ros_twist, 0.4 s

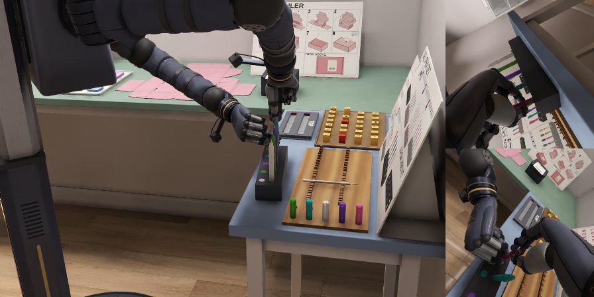R 493 -185 130, 0 0 -100, 57 82 0, 2, tips 15 37 124, 24 54 125, 7 54 125, -10 43 56, -22 42 51. L 493 -183 67, 72 -64 -26, 67 75 0, 0, tips 15 -37 123, 16 -56 125, 6 -45 63, -10 -43 56, -22 -42 51. Base. Camera -205 -1308 615, 40 83 -39, 89 -45 -5

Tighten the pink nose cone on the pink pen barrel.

right_twist: {linear: {x: -0.001, y: 0.002, z: 0.000}, angular: {x: -0.01, y: 0.00, z: -0.98}}
right_gripper: {position: 0.000}
right_thumb: {thumb_x: 0.002, thumb_y: 0.006, thumb_z: -0.002}
right_index: {index_x: 0.000, index_y: 0.000, index_z: 0.000}
right_middle: {middle_x: -0.002, middle_y: -0.004, middle_z: -0.001}
right_ring: {ring_x: 0.000, ring_y: 0.000, ring_z: 0.000}
right_little: {little_x: 0.000, little_y: 0.000, little_z: 0.000}
left_twist: {linear: {x: 0.000, y: 0.000, z: 0.000}, angular: {x: 0.00, y: 0.00, z: 0.00}}
left_gripper: {position: 0.000}
left_thumb: {thumb_x: 0.000, thumb_y: 0.000, thumb_z: 0.000}
left_index: {index_x: 0.000, index_y: 0.000, index_z: 0.000}
left_middle: {middle_x: 0.000, middle_y: 0.000, middle_z: 0.000}
left_ring: {ring_x: 0.000, ring_y: 0.000, ring_z: 0.000}
left_little: {little_x: 0.000, little_y: 0.000, little_z: 0.000}
cmd_vel: {linear: {x: 0.000, y: 0.000}, angular: {z: 0.000}}
